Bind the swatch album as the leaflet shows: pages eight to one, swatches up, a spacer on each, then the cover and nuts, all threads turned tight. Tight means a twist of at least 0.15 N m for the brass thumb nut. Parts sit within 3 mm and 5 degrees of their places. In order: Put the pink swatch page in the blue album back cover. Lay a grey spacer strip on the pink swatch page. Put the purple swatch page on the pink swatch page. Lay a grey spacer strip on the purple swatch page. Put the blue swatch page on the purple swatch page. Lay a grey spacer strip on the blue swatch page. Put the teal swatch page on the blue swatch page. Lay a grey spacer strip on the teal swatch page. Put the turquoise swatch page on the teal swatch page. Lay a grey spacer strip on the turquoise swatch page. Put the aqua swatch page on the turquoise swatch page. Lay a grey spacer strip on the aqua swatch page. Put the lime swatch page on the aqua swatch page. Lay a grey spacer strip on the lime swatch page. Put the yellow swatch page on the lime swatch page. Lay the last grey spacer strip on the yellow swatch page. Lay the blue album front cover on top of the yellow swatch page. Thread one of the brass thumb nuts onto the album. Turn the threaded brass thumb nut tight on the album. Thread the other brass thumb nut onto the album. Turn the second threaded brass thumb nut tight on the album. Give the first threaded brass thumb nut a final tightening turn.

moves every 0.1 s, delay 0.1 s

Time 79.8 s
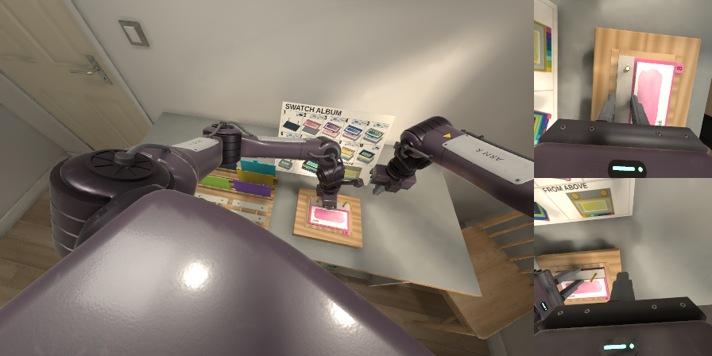C559 R594653329500600500598500480000e590550261 L561676328525597495480500402027e470592330 E539558

hold
hold
hold
hold
L499488499
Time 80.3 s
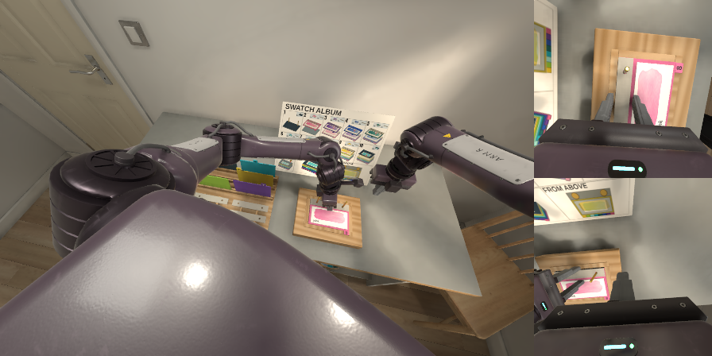C559 R594653329500600500598500480000e590550261 L561676328526597494480500402034e470592331 E539558

L499475499
L499462499
L494459499500500500497
L478467501500500500497
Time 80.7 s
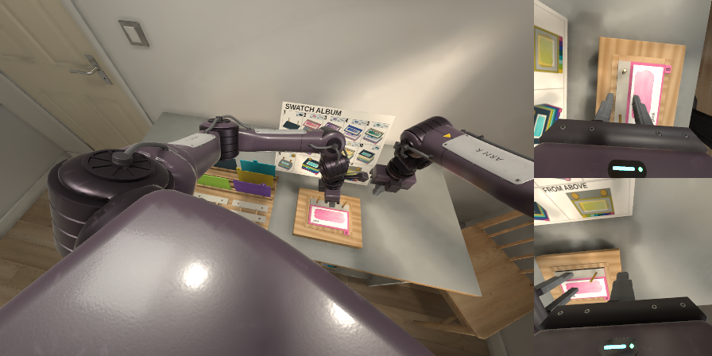C559 R594653329500600500598500480000e590549261 L560664328526596495480500402034e468590332 E539558

L461479502500500500497
L451488502
L449491502
L450492503499500501497e456486502
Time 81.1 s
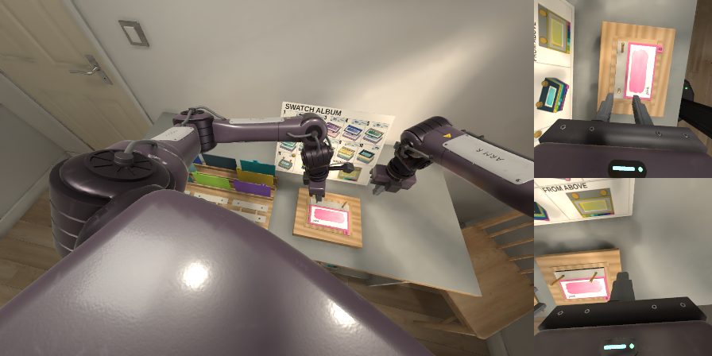C559 R594653329500600500598500480000e591549261 L540656329526596495480500402034e449585336 E539558

L451492503499500501497
L452492502
L451492501
L450492501
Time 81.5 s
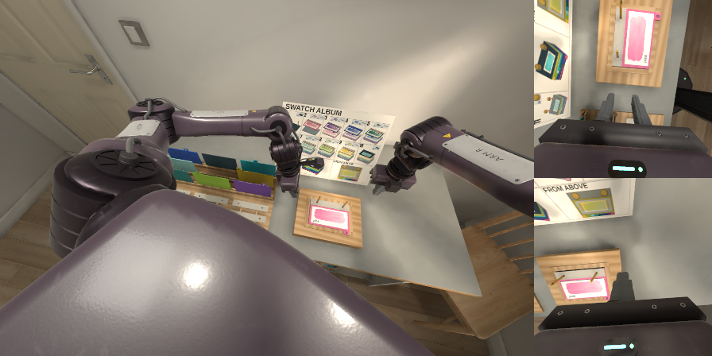C559 R594653329500600500598500480000e591550261 L522653331525597494481499402031e433579335 E539558

L450493500
L451494500
L452494499
L454494498
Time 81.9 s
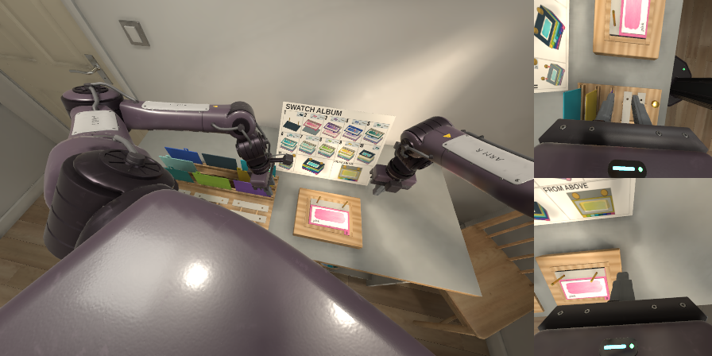C559 R595653329500600500598500480000e591550261 L497650331525597494480499402031e409562326 E539558

L459495497499501500500
L468496497
L477497497
L488499498
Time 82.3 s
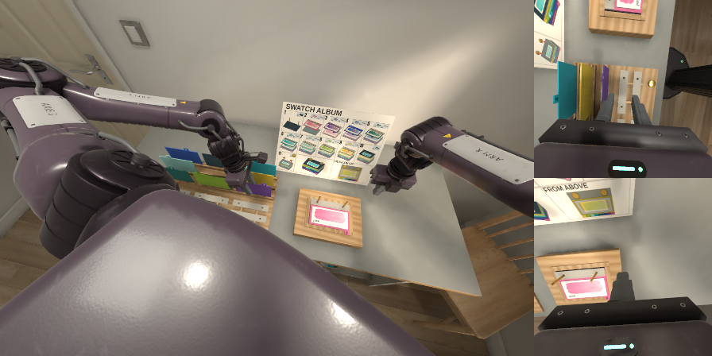C559 R595653329500600500598500480000e591550261 L483648331525596493480498402031e400548318 E539558

hold
L500499499
hold
L501500500
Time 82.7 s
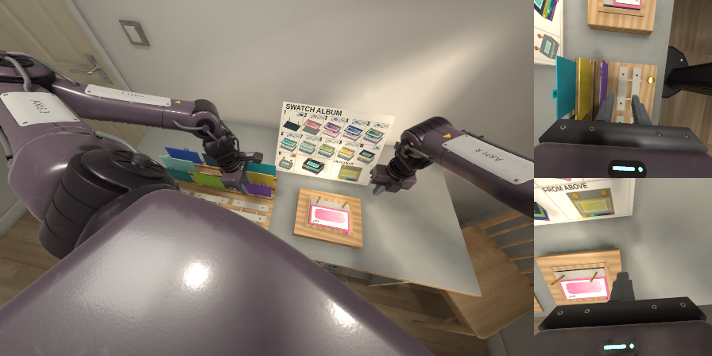C559 R595653329500600500598500480000e591550261 L482648331525596493480498402031e400547318 E539558

L503503508
L505507518
L507511524501499500500
L507515525
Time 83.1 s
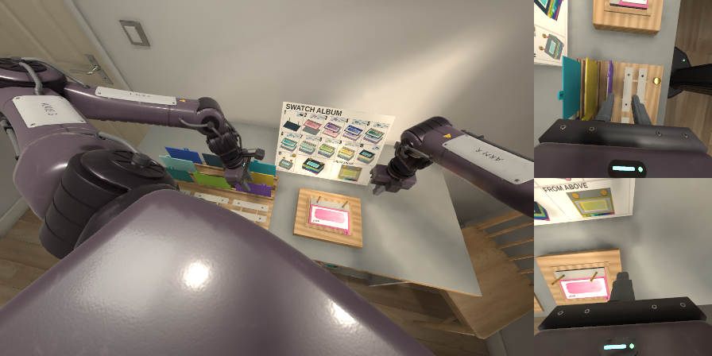C559 R595653329501600500598500480000e591550261 L484651338525597494480499402031e402552321 E539558

L505520516
L502523506
L500524500
L500521499501500500469
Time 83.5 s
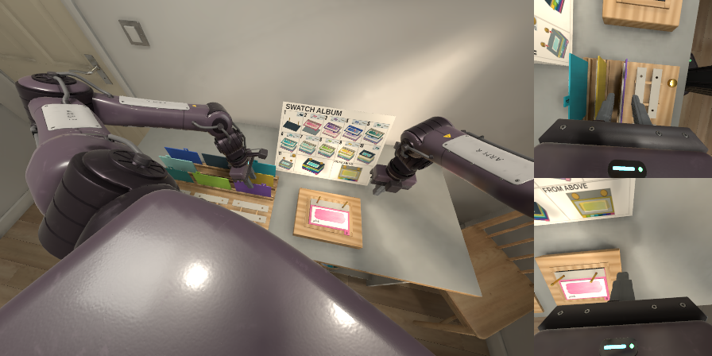C559 R595653329501600500598500480000e591550261 L485660343525597493480498402031e405558323 E539558

L500512498
L500504499
hold
hold
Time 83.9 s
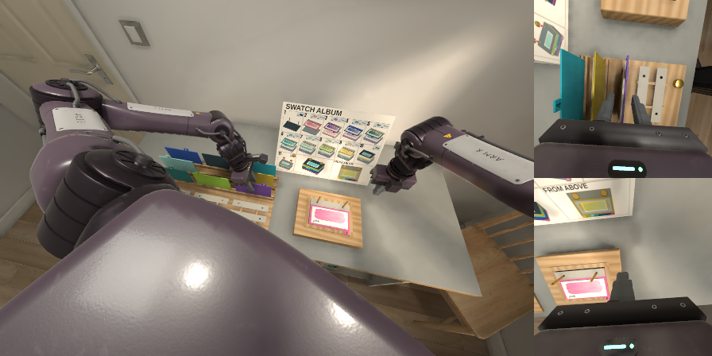C559 R595653329500600500598500480000e591550261 L485665343525597494480499402027e406561323 E539558

hold
hold
hold
hold
L500486498
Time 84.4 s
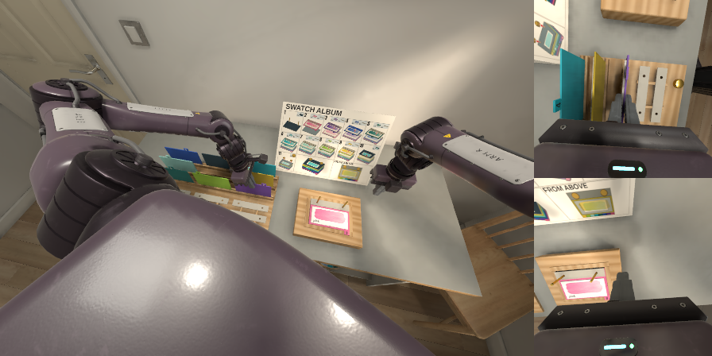C559 R595653329500600500598500480000e591550261 L485665343525597494480499402005e406561323 E539558

L500472498
L500460497502502500500
L502452496505503499500
L503448496507504498500
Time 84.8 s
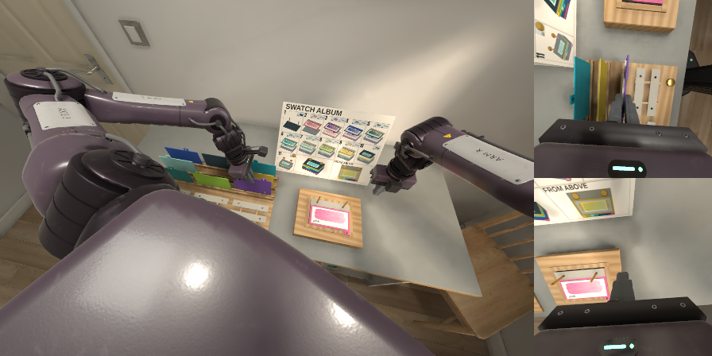C559 R595653329500600500598500480000e591550261 L485649342526597497478503402005e403552321 E539558

L506448496508506497500
L513459497511507495500
L519474499513508493500
L523488501514508492500
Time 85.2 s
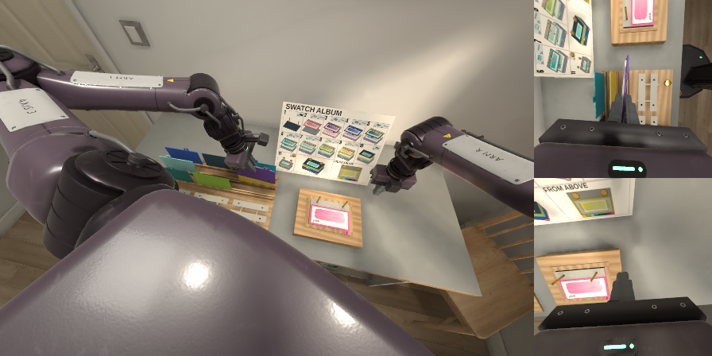C559 R595653329500600500598500480000e591550261 L490632342533594510469520407005e399544317 E539558

L525497503515508491500
L526504502515508491500
L526506502515508491500
L526507502516508490500
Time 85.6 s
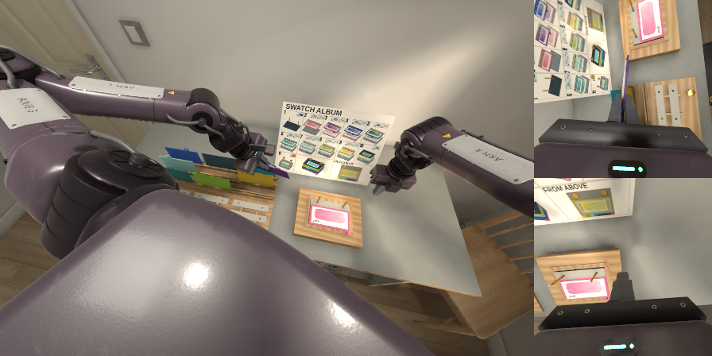C559 R595653329500600500598500480000e591550261 L502632343547585525463544419005e399545317 E539558

L525507501516508490500
L525507501515507491500
L527508501515507491500
L529509498516507491500
